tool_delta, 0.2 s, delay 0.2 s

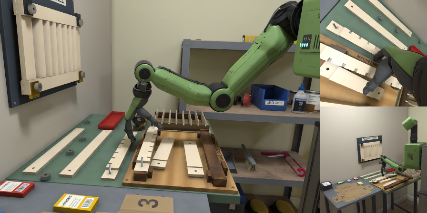R -40 298 831, 52 86 -1, -84 51 21, 96, tips 15 -12 123, 24 105 125, 7 106 126, -10 40 66. Base. Camera 364, 1 23 97, 100 -4 0

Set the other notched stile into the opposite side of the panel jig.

R504514467481503496470t500520502i500480501m500482500r500499499 B500500500
